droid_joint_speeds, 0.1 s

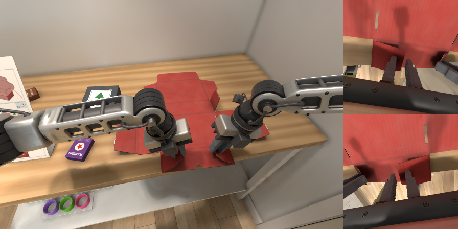R joints 90 56 -116 119 -93 51 -121, 354 -159 47, -1 31 -95, 4 -95 -31, 20. L joints 60 20 -82 108 -117 78 -93, 349 -41 46, 2 -30 -95, 5 -95 30, 20. Torso joints 464. Base. Head -4 49. Camera 118 -6 484, 65 -5 -76, -7 -100 0

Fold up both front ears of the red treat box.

[-0.19, -0.16, -0.03, -0.13, -0.18, -0.14, 0.10, 0.82, -0.10, -0.08, -0.10, -0.16, -0.12, -0.13, -0.03, 0.82, 0.000, 0.000, 0.000, 0.00, 0.00, 0.00]
